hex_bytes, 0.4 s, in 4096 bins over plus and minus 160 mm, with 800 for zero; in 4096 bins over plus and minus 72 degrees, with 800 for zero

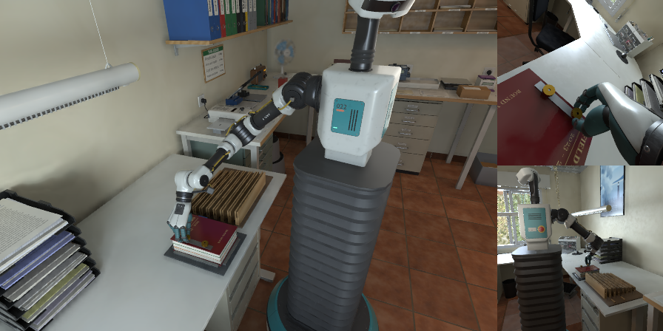R -268 766 772, 0 100 0, -25 1 -97, 17, tips 14 31 124, 24 64 125, 6 63 124, -10 43 56, -22 42 51. Base. Camera 864, -2 51 86, 100 4 0

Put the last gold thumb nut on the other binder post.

8078007F78047FFB50F9580980E7FF800800800800800800800800800800800800800800800
